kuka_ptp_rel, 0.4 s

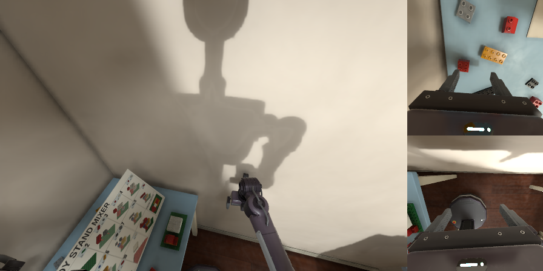R joints -4 1 -15 97 6 -93 9, 421 -138 148, 0 0 -100, 0 -100 0, 110. L joints 0 85 -102 67 13 18 -93, 16 654 71, 0 -1 -100, -13 -99 1, 69. Torso joints 916. Base. Camera 136 13 873, 73 7 -68, 10 -99 0

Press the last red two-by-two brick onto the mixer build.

L: PTP_REL {A1 -0.69, A2 -6.40, A3 0.06, A4 -11.34, A5 0.60, A6 4.30, A7 -0.75}
